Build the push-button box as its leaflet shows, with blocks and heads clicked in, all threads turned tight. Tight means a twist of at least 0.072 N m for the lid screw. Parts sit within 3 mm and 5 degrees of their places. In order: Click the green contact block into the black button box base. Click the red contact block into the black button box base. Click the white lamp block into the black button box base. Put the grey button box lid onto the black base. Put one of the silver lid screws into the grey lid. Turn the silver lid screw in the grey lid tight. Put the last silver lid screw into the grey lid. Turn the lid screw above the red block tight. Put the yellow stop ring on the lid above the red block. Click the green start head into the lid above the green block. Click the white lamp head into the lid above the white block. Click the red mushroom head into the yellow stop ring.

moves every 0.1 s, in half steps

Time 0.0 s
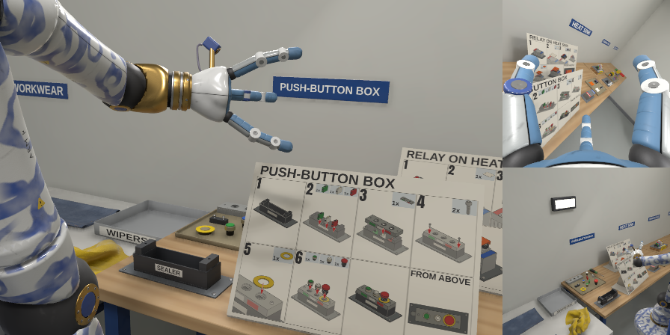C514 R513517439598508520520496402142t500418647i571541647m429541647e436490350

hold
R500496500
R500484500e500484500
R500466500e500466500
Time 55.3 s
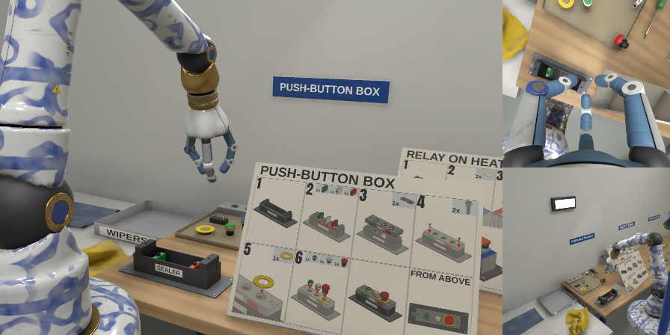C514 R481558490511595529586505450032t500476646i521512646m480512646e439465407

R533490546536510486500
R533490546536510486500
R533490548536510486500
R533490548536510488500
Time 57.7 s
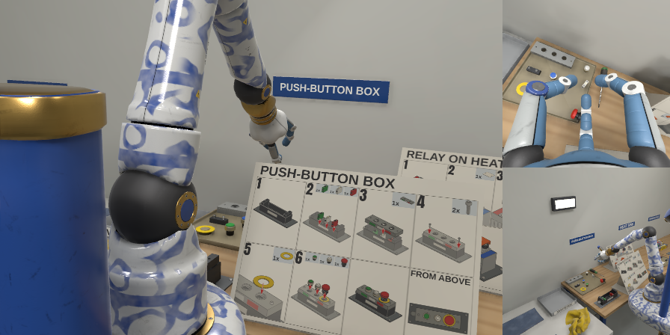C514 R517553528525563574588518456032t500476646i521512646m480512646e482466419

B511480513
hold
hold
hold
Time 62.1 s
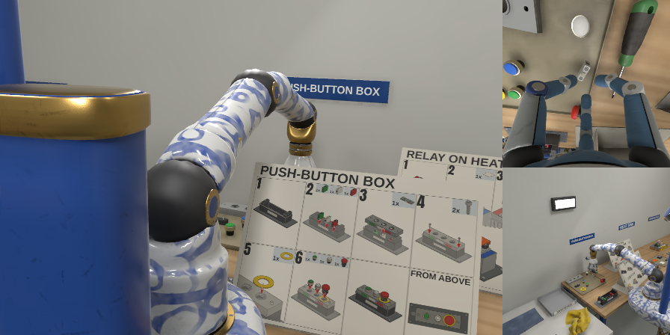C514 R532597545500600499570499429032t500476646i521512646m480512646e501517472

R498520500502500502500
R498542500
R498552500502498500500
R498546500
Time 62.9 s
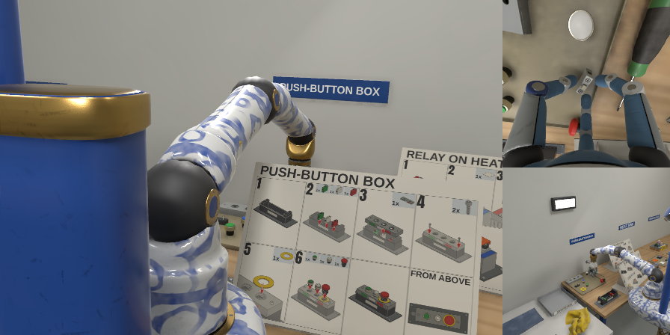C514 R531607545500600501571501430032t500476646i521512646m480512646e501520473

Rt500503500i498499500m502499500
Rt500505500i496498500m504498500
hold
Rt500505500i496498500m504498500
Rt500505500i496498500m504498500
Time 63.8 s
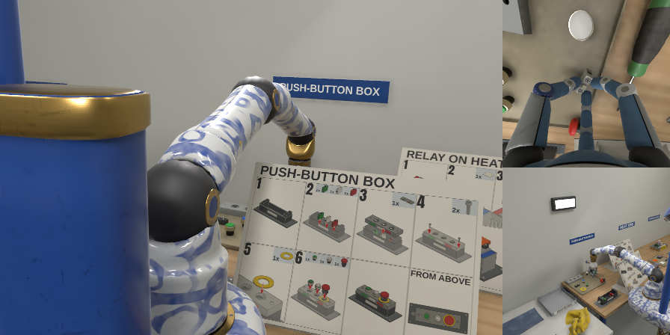C514 R531607545500600501571501430017t500482647i513508647m486508647e501520473

Ri496497500
Ri495496500
Ri495496499
Rt500507497i494496496m507496497
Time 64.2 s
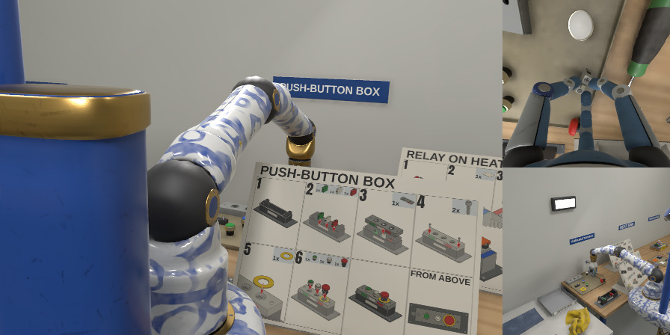C514 R532607545500600501571501430016t500481647i510507648m485508647e501520473

Rt500512495i488492492m514492493
Rt500516492i484490488m518490489
Ri486488489m512492492
Rt500516492i488488491m509491494
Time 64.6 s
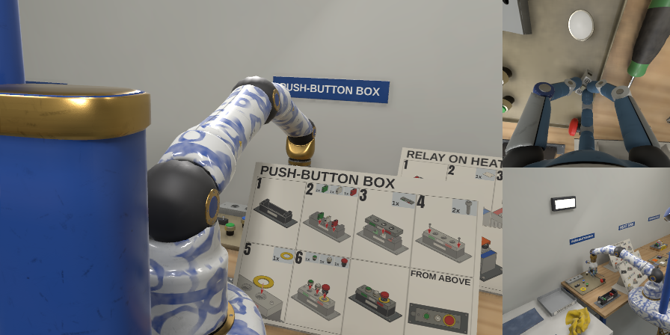C514 R531607545500600501571501430007t500484646i505507645m493506644e501520473

Ri489487491m508491494
Rt500515493
R500494500
R500470500i490486491m507490494
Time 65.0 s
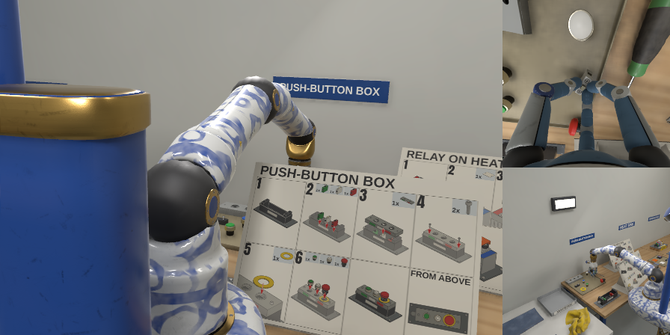C514 R531607545500600501571501430007t500483646i505506645m493506644e501520473

R498442500
R492416498506498500500
R482406495512498497500i491485491
R463418490522496497500t500516492m506490495
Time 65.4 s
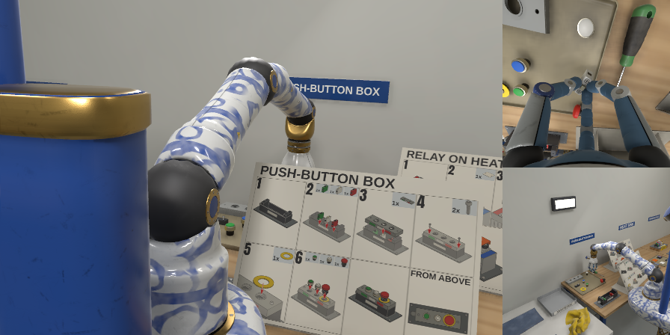C514 R530592545501600505572503430007t500483647i506506645m493506644e499509469

R447444486530494495500
R441464485534494494500
R439470485536494494500i492485492m505490495
R439474483536494492500
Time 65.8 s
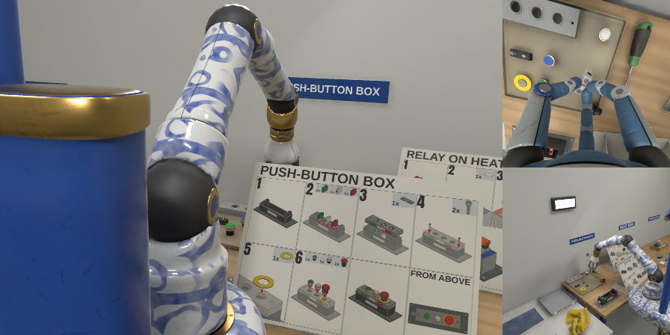C514 R518583542504596529575516436007t500483647i506506645m493505644e491488455

R437476483536494492500
R433476479536494494500
R431476473534492494500i493484492m504490496
R422478460528490493500
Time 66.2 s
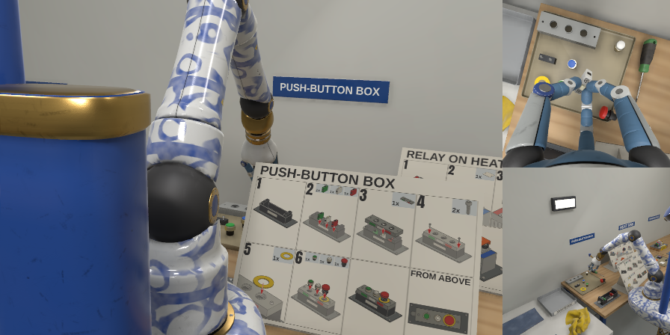C514 R505577538506585553579528445007t500483647i506505645m493505644e485476442

R413482446522490493500
R413488434508490494500
R422496426494490494500t500517491m503490496
R428506421480490497500
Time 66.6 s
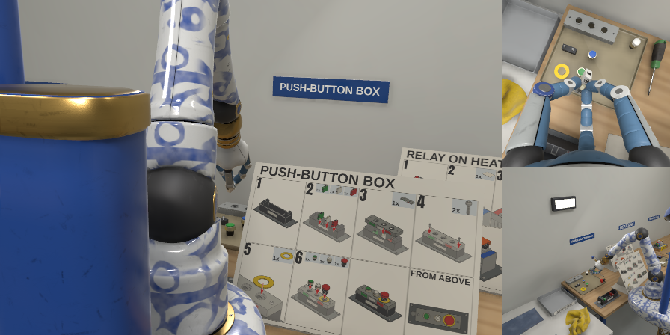C514 R487574525506580560584528453007t500483647i506505645m493505644e476469429

R436512419470492497500
R448516420464494498500i494485492m502490496
R454516422462494496500
R460518426460494496500
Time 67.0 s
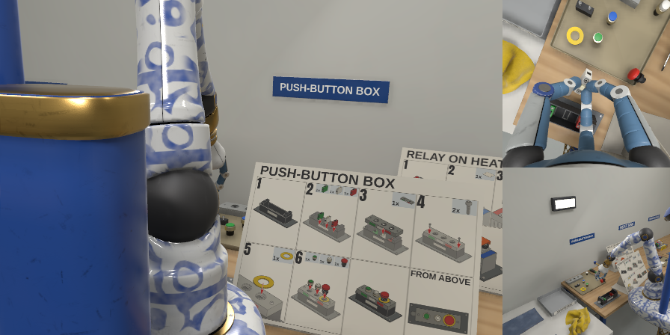C514 R475578508505591541587516453007t500483647i506505645m492505644e469466422

R461516428460496498500
R461516430460496498500
R461520428460496498500
R461526430460496498500
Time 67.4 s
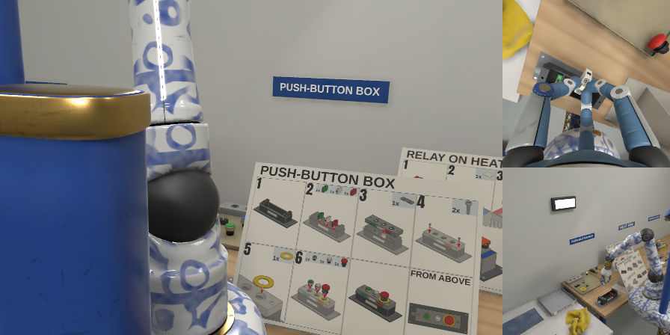C514 R467581492505599516589502454007t500482647i506505645m492505644e466467421

R463534434462494498500
R476544457474496497500
R489550480486498499500
R498534494t501518491m501490497
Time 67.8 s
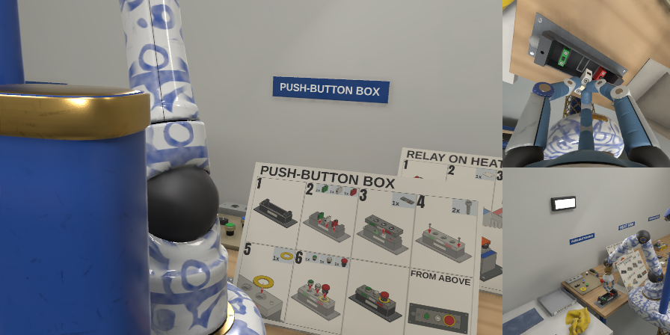C514 R462590482507600497590493457007t500482647i506505645m492505644e461469427

R500512498
hold
hold
R500516502
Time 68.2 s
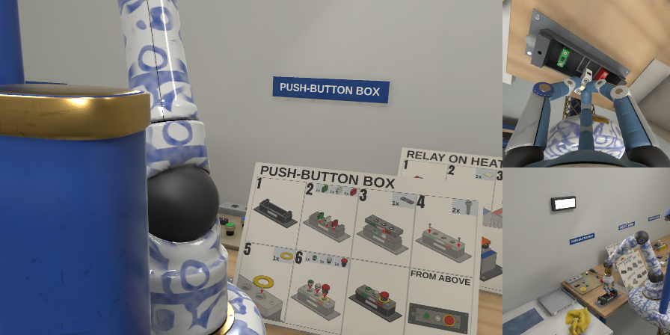C514 R462592482507600497590492457007t500483647i506505645m492505644e461470428

R500532502498500500500
R502542502496498500500
R502542502494498500500
R502540502496498500500t501519490i494486493
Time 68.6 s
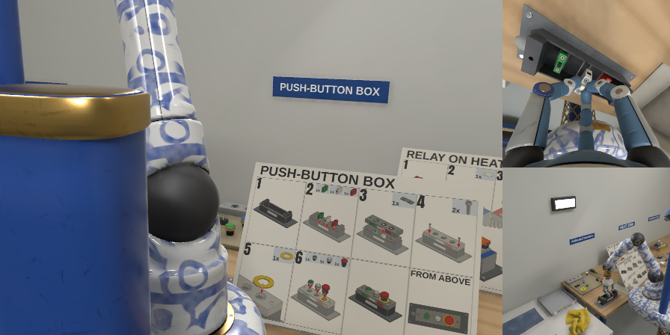C514 R462600482507600494590491458007t500483647i506505645m492505644e458474435

R500534500498498500500
R500520500
R500506500
hold
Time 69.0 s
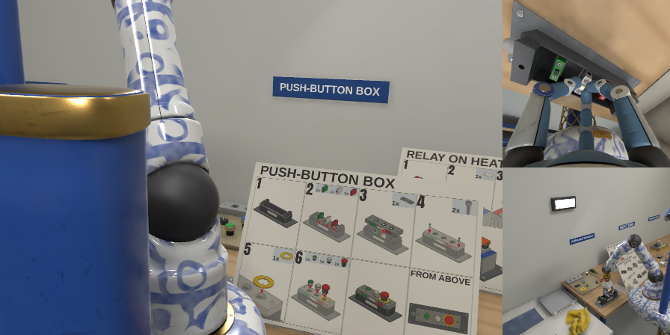C514 R462604482507600493591491459007t500483647i506505645m492505644e457476439

hold
R502502498
R504506498498500500500
R502508498
R500510500
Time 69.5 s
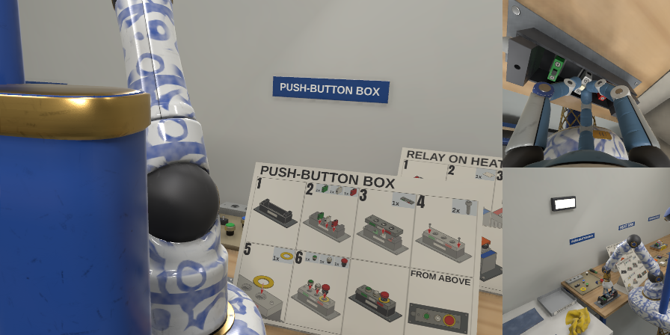C514 R462605482507599492591490459007t500483647i506505645m492505644e457477440

R498510500
R498508500
hold
R500506498
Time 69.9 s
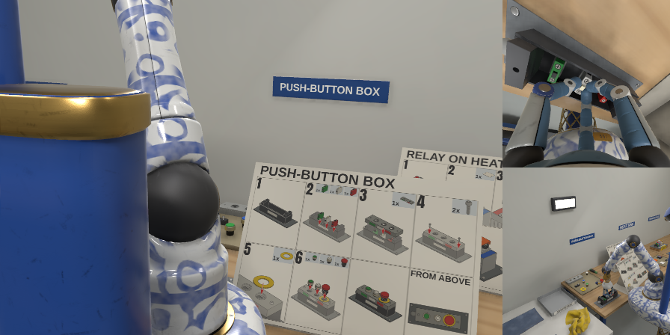C514 R462606482507599492591490459007t500483646i506505645m492505645e456477440

hold
hold
R500506500
R500506502
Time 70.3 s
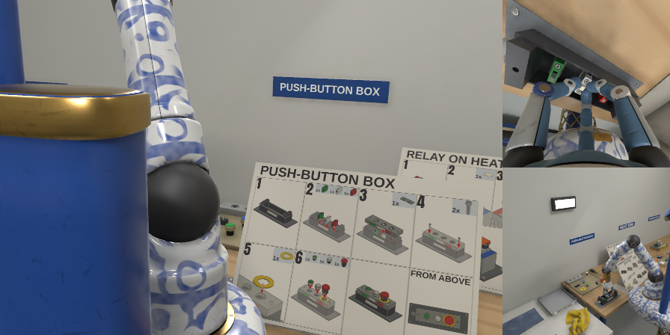C514 R462606482507599492591491459007t500483646i506505645m492505645e456477440

hold
R502504502
R502504502
R502506504
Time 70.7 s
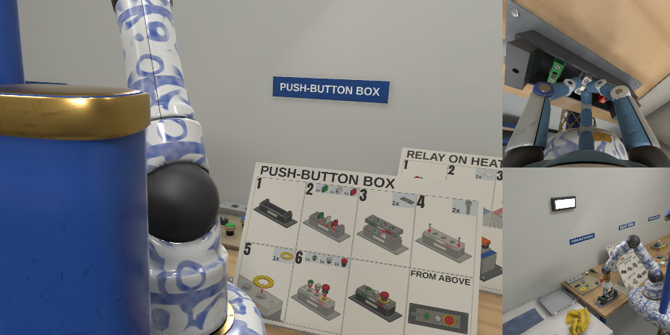C514 R462606482507599492591491459007t500483646i505505645m492505645e457478441

hold
hold
R500504500
R500504498
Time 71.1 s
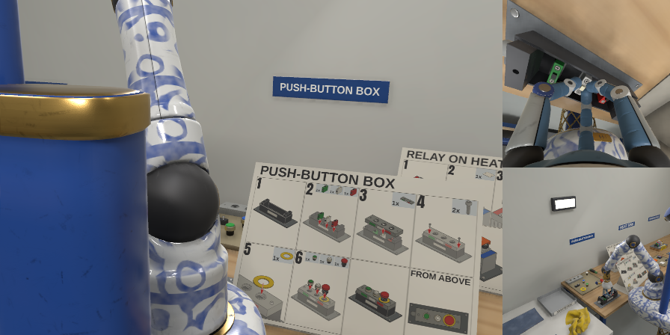C514 R462606482507599492591491459007t500483646i505506645m492505645e457478441

hold
hold
R500492498
R500480496
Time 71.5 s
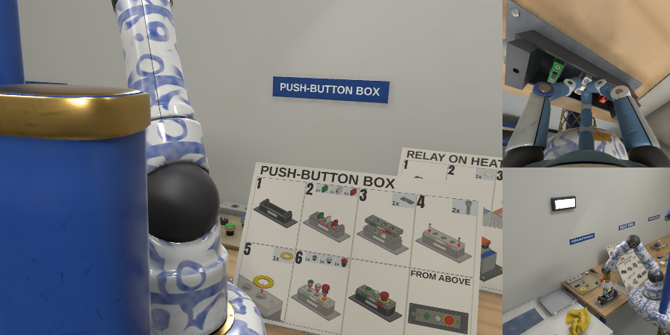C514 R462606482507599492591491459007t500483646i505505645m492505645e457477440

R500482496
hold
hold
hold
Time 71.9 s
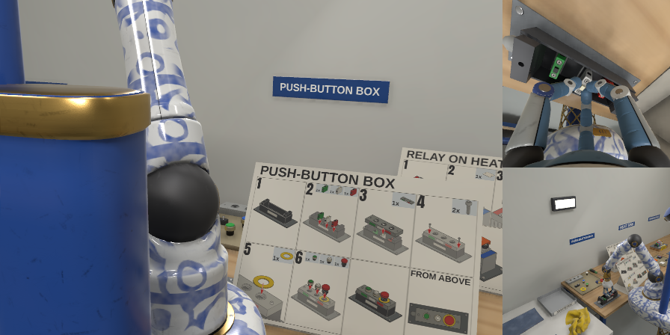C514 R462604482507599492591490459007t500483646i505506645m492505645e457476438

R500502502
R500508502500498500500
R500510502
R500512500
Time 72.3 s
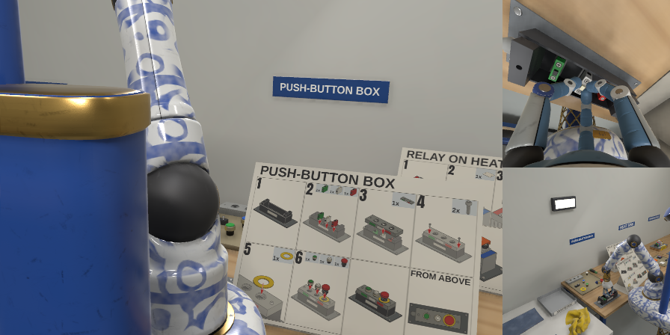C514 R462605482507599492591490460007t500483646i505506645m492505645e457477439

R500510500
R498510500
hold
hold
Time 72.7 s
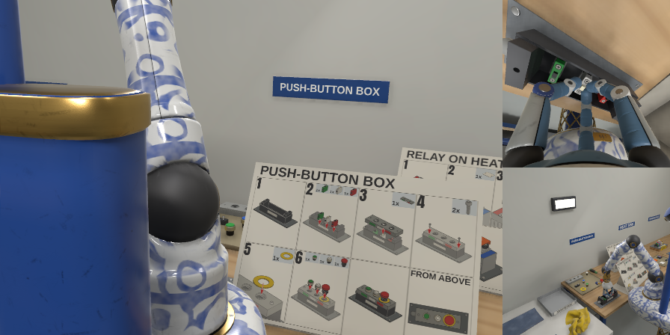C514 R462606482507599492591490460007t500483646i505506645m492505645e456477441

hold
R498502500t500514493i494493495m502492497
Rt500505498i499496498m501497499
R500502500t500499500i501500500m499500500
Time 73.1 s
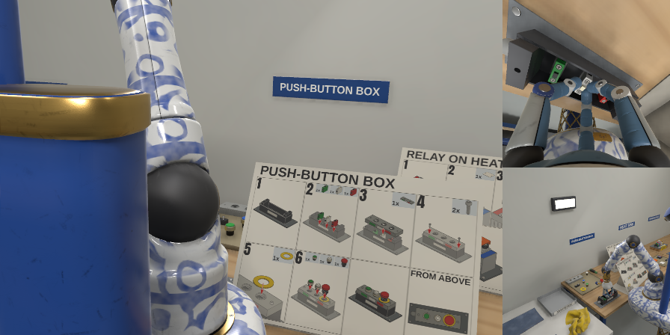C514 R462606482507599492591490460008t500483646i505507645m492506645e456477440

R500500500t500498500i502500500m499500500
Rt500498500i502500500m498500500
Rm498500500
Rt500498500i503500500m497501500
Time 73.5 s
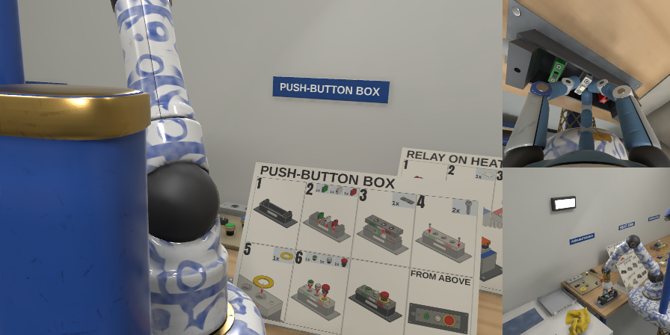C514 R462606482507599492591490460012t500480647i507507645m490507645e456477440

Ri504501500m496501500
hold
Rt500501500i503501501m497501501
Rt500500499i506502501m496502501
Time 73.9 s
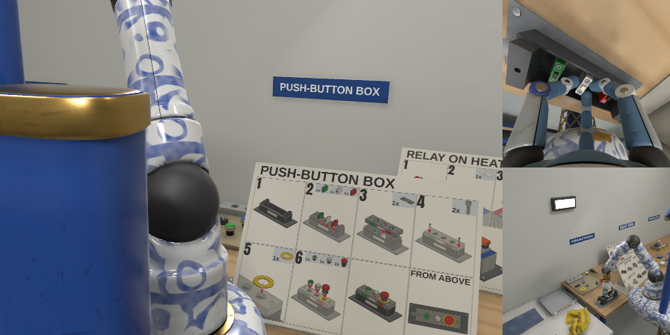C514 R462606482507599492591490460017t500479647i509509645m487508645e456477440

Rt500499500i512504502m495502501
Ri514504502m494503502
Ri515504502m493503502
R502500500i515503503m492503502
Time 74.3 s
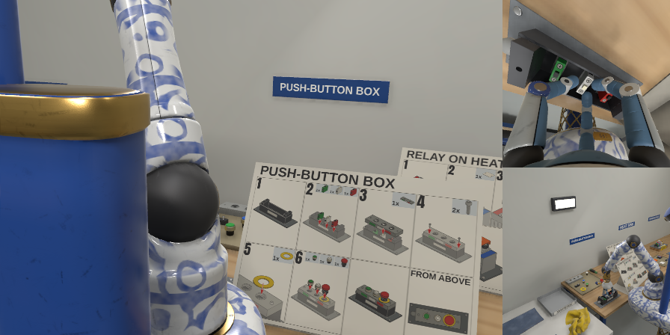C514 R461606482507599492591490460022t500478646i514511644m486510645e456477440

R502496502i516503504m491503503
R502490502i516503504m490503503
R502484502502500502500i515503504
R502480500504502506500i513502504m493502502
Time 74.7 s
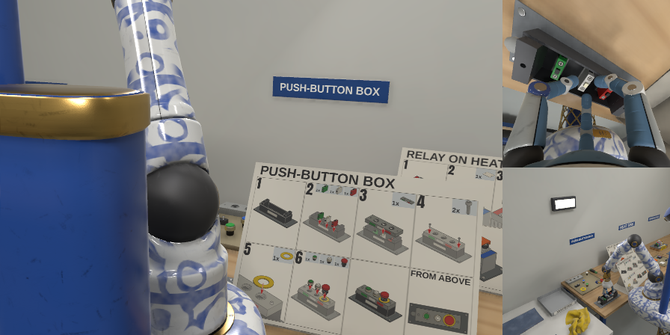C514 R462603482506600493591492460032t500478647i522512646m478512647e457476439

R502478500510504510500
R502484500513506511500m502499500
R500490498510504508500i494499499m505498499
Ri490498498
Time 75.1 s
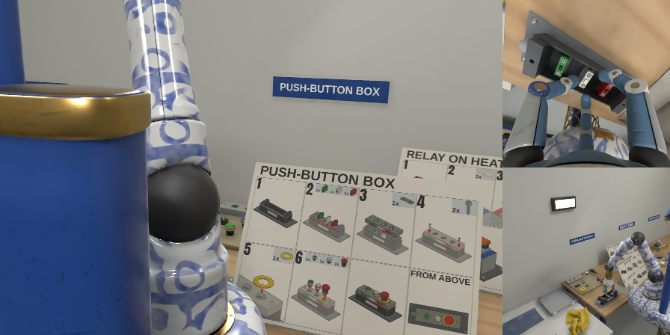C514 R462600482500600501590500457035t500478647i527513648m479512648e461472434

R500500500500500502500i490498498m503499499
hold
hold
Rt500503500i497499500m503498500
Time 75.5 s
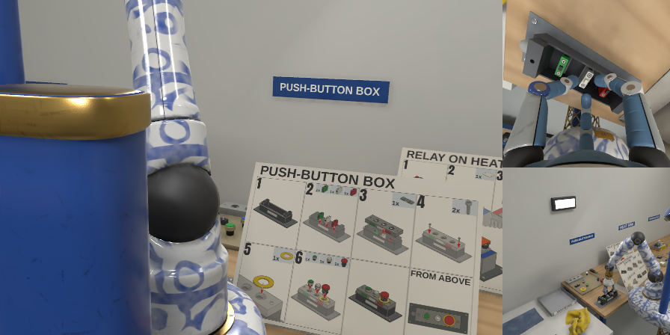C514 R462601482499600500590501457029t500478647i520511647m480511647e462472434

Rt500505500i495498500m505497500
Rt500505500m505497500
Rt500505500i495497500m505497500
Rt500505500i495497500m505497500
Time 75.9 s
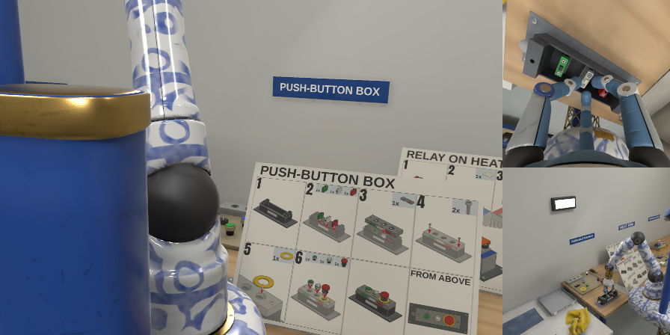C514 R462601482499600500590501457017t500484647i515509647m486508647e462472434

Rt500505500i495497500m505497500
Rt500505500i495497500m505497500
Rt500505500i495497500m506497500
Rt500505500i495497500m506497500
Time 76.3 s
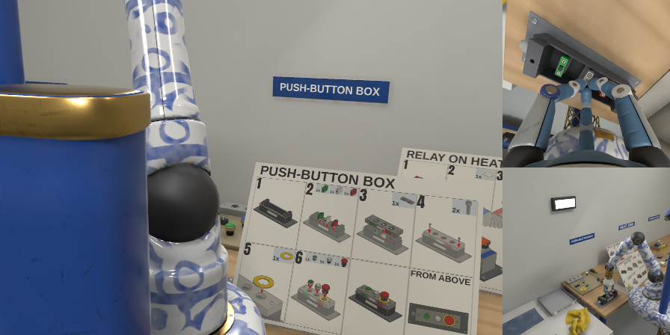C514 R462601482499600500590501457004t500491647i509506647m492505647e462472434

Rt500505500i495497499m505497499
Rt500502500i498499499m502498499
R500508498t500504498i494496497m507496496
R500516498t500505497
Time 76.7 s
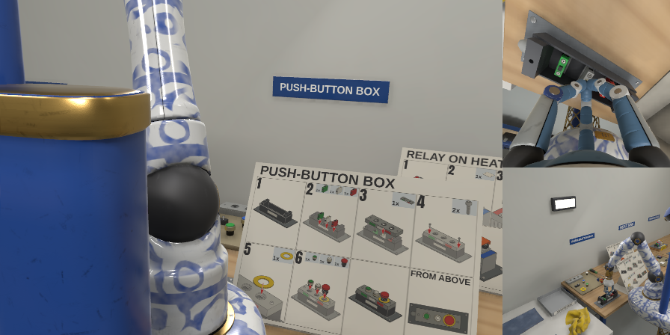C514 R462602482499600500590501457000t500493647i507504647m494504647e462473434

R500518500
R500514500t500504498
R500512500
R498516500t500509496i489494494m512493493
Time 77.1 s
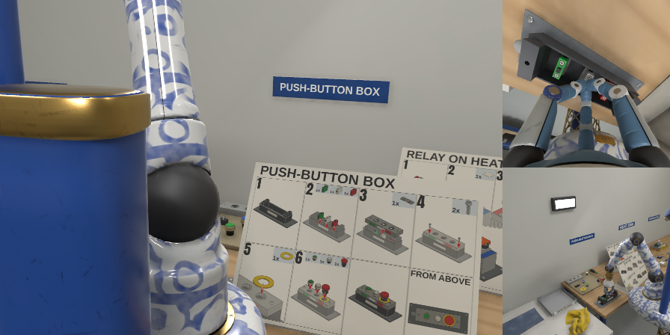C514 R462603482499600500590501457000t500492647i507503647m494503647e461474436

R498520500t500514492i483491489m518490488
R498522500t500515492i481490488m520489487
hold
hold
R498494500t500513492i482491489m519490488
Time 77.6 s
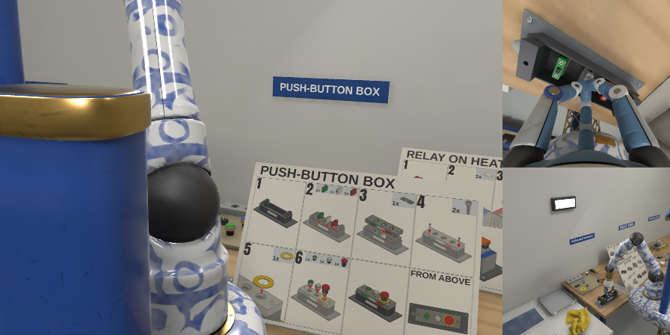C514 R462604482499600501590501456000t500493647i507503646m494503646e461474437

R498462502t500496500i498500498m503499498
R502422508502494496500t500462504i530518504m470517504
R509400516506488494500t500441501i551530501m450529501
R513422529512480489500i550529499m449530499
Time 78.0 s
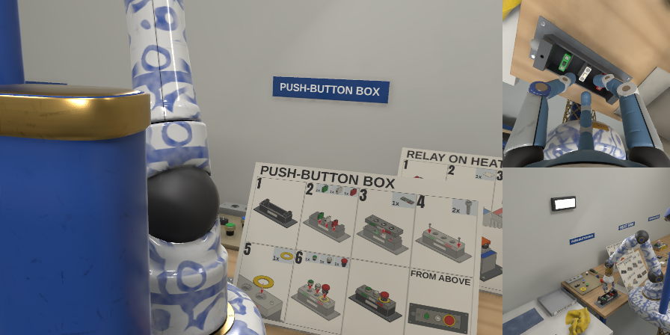C514 R462591484501600502592500460053t500460651i528516650m473515651e464469427

R516454541515474485500t500470496i532519496
R518474545517470483500t500488497
R518482545519470483500
R518486545519470485500
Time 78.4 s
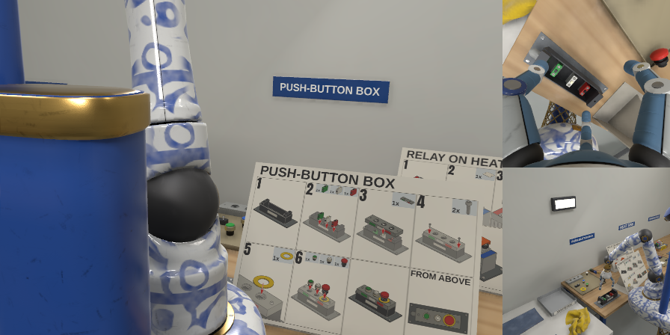C514 R466583493510598515598493479122t500430647i560535647m441534647e464467423

R518486545519470485500
R520486545519470483500
R520486545519470483500
R518486545517470485500
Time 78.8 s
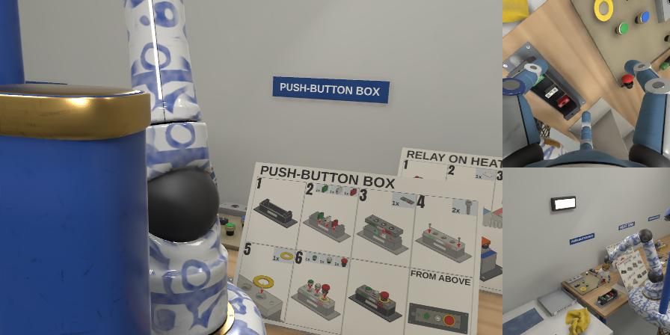C514 R470580503516594531599484499124t500430646i560535647m440535647e464468423

R518486545519470485500
R520488545519470483500
R520488543519470483500
R520488545519470485500
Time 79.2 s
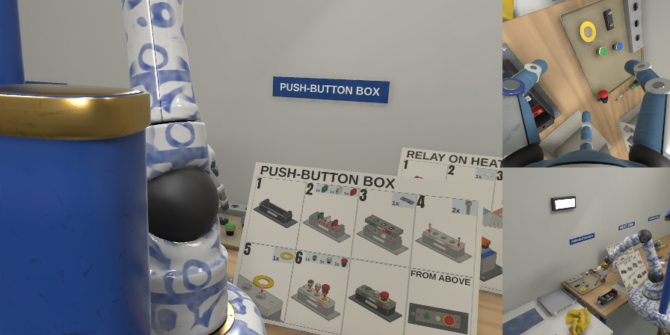C514 R474578513517587547594471518124t500430646i560535647m440535647e463468424

R520486545519470485500
R520486545519470485500
R520488545519470483500
R522488545519470483500
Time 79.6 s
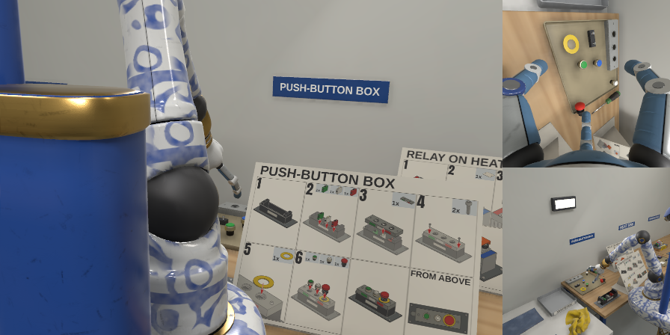C514 R478575523515578561585458533124t500430646i560535647m440535647e460470427

R520488545519470485500
R522488547519470485500
R522488545517472485500e476522533
R518488537515476487500
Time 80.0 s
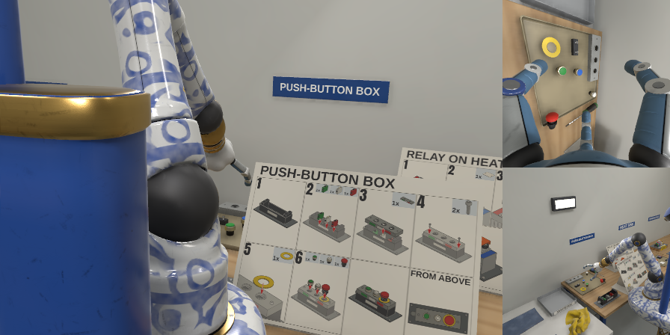C514 R482572533508568573571445544124t500430646i560535647m440535647e456473433

R513492527512482489500
R509496514508490494500
R502498506
hold
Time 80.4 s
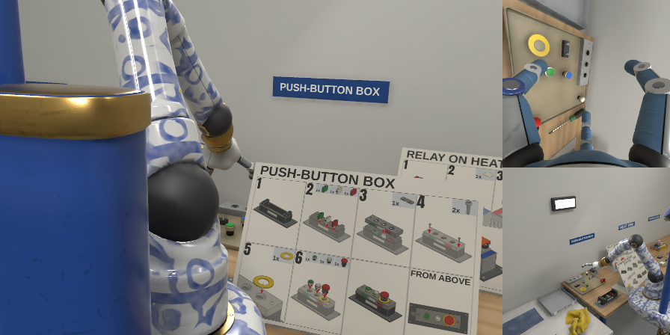C514 R484571537505563577564439546124t500430646i560535647m440535647e454475436

hold
B500501500
B504508500
B511521499
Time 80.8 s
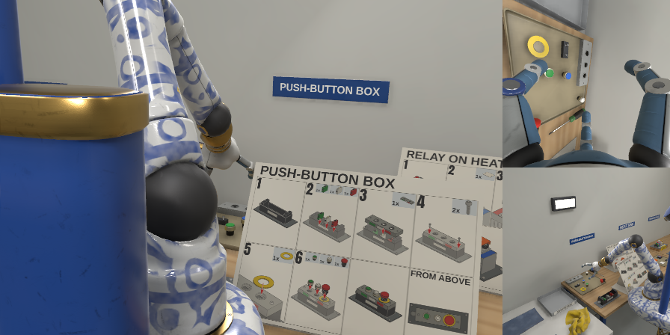C514 R483570538505563578564439546124t500430646i560535647m440535647e453475436

B518536498
B522546498
B524550498
B523547498
